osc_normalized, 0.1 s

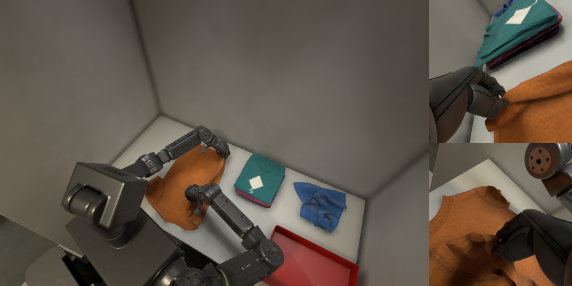R 344 85 77, -1 5 -100, -8 100 5, 0, tips 13 35 103, 18 48 106, 4 48 105, -11 42 102, -24 43 92. L 639 146 49, 2 -3 -100, -57 82 -4, 0, tips 15 -39 102, 18 -49 105, 3 -48 104, -10 -44 102, -23 -46 92. Base. Camera 79 -299 1069, 46 42 -78, 66 -75 -1

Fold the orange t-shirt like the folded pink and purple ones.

[-0.013, 0.035, -0.062, 0.013, -0.002, -0.031, 1.00, 0.000, 0.000, 0.000, 0.000, 0.000, 0.000, 0.000, 0.000, 0.000, 0.000, 0.000, 0.000, 0.000, 0.000, 0.000, -0.005, 0.024, -0.026, 0.000, -0.001, -0.018, 1.00, 0.000, 0.000, 0.000, 0.000, 0.000, 0.000, 0.000, 0.000, 0.000, 0.000, 0.000, 0.000, 0.000, 0.000, 0.000, 0.000, 0.000, 0.000]
